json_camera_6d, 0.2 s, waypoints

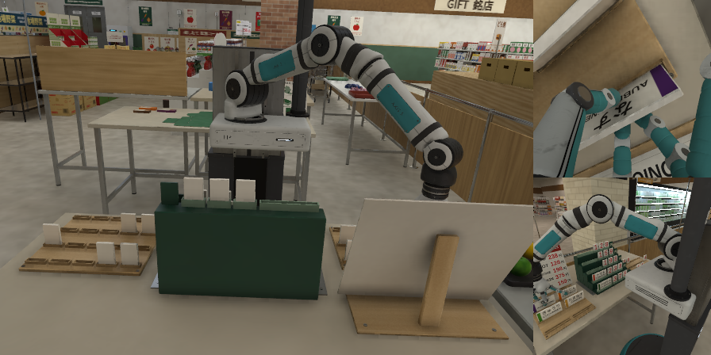R 394 183 986, -5 94 34, -1 34 -94, 17, tips 0 -17 147, 112 -36 130, 10 13 146, -10 14 147, -113 -37 130. Base. Camera 531, 4 -94 -34
{"arm": {"position": [0.394, 0.183, 0.986], "rotation": [0.999, 0.048, 0.009, -0.007, 0.337, -0.942], "gripper": 0.017, "thumb": [0.000, -0.017, 0.147], "index": [0.112, -0.036, 0.130], "middle": [0.010, 0.013, 0.146], "ring": [-0.010, 0.014, 0.147], "little": [-0.113, -0.037, 0.130]}, "base": [0.000, 0.000, 0.000]}

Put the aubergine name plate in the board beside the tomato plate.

{"arm": {"position": [0.394, 0.182, 0.986], "rotation": [0.999, 0.048, 0.009, -0.007, 0.337, -0.942], "gripper": 0.018, "thumb": [0.000, -0.016, 0.147], "index": [0.112, -0.037, 0.130], "middle": [0.009, 0.013, 0.146], "ring": [-0.010, 0.014, 0.147], "little": [-0.112, -0.037, 0.130]}, "base": [0.000, 0.000, 0.000]}
